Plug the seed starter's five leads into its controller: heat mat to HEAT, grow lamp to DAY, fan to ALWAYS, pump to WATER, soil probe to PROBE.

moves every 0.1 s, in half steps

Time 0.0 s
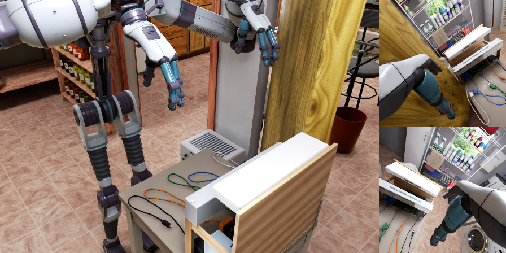C534 R481598437499600500558500419119t521486652i530630654m506630655e359566420 L556604520500600500441500581119t521513652i530370654m506370654e565622626

hold
Ri499500500m500498500
Ri497500500m500476498
Ri494500500m501446482
Ri493500499m502433454
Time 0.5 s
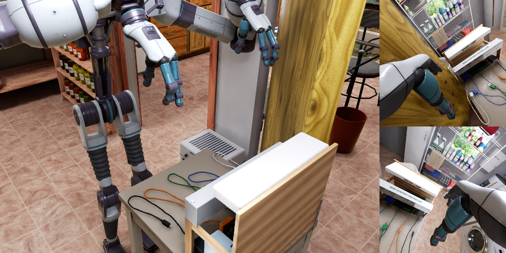C534 R481598437499600500558500419103t521486652i526629653m506590646e359566420 L556604519500600500441500581119t521513652i530370654m506370654e565622626

Rm502450448
Rm502477462
Rm501494484
Rm501498492
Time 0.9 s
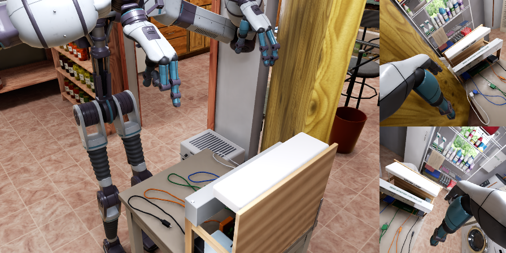C534 R481598437499600500558500419083t521486652i522625654m508554599e359566420 L556604519500600500441500581119t521513652i530370654m506370654e565622626

Ri499499500m500500494
R502506504500496500500t500503501i499496500
R506516509499492502500t500507501i499493500
R512534515498484503500t500510501i500493499
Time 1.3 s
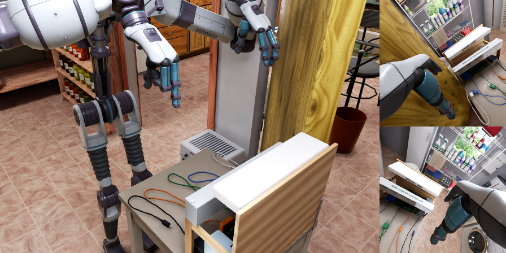C534 R482600438499600499562500421075t522491653i521618656m508555593e359566420 L556604520500600500441500581119t521513652i530370654m506370654e565622626

R517550521497476505500t500511501i500493499
R523562527495468504500t500510500i500493499
R525568531494464506500t500511500i500492500
R525572534492462504500t500511500i500490500e511530498
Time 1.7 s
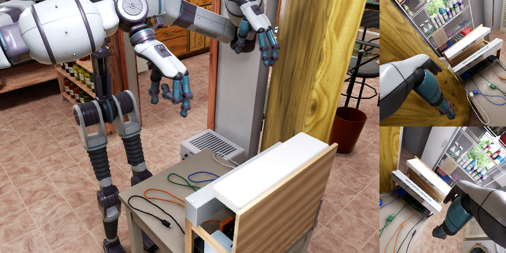C534 R486612443495600495578501437056t522505653i521608655m508555593e362572420 L556604519500600500441500581119t521513652i530370654m506370654e565622626

R524576536493462503500t500511500i500489500e513530499
R526574537493462503500t500511500i500489500e512532501
R524574536493462503500t500510500i501489500e514536500
R525572534493462503500t500510500i500495500e513534502
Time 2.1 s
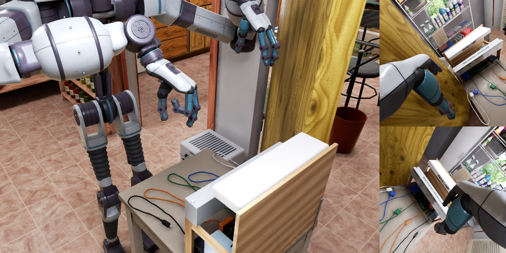C534 R492627450495599488592500460037t522517653i522595655m508554593e365578420 L556604520500600500441500581119t521513652i530370654m506370654e565622626

R524578536493462503500t500509500i500495500e516540501
R525574534493462500500t500505499i500492499m500500498e516536501
R524576536493462500500t500498500i500498500m500500499e515536503
R523576534493462500500t499500500m500500501e517536504
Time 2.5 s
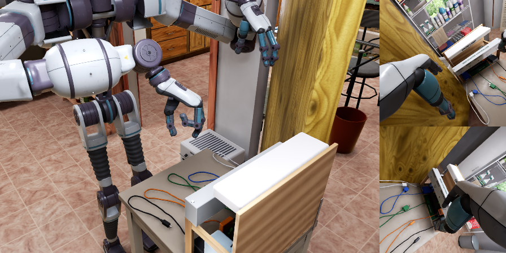C534 R497643457497598482599501486030t522522653i522590654m508554592e369586420 L556604519500600500441500581119t521513652i530370654m506370654e565622626

R524572536491462499500t500503500i500498500m500500501e518534505
R523576534491462499500t501513498i502488498m500500497e519536503
R523578534493462500500t500502500i500501500m500501500e519536503
R524574533492462497500m500500501e520532506
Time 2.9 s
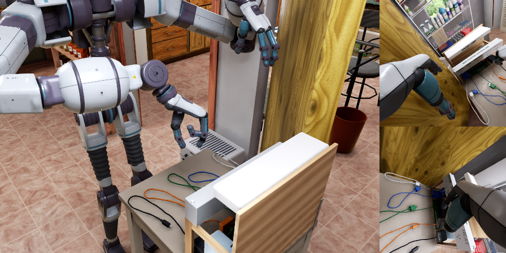C534 R502658463502597475599501513021t522529653i523586654m508555591e373593421 L556604520500600500441500581119t521513652i530370654m506370654e565622626

R523574534492462497500
R521574533492462497500
R523574534493462496500
R523574534493462496500
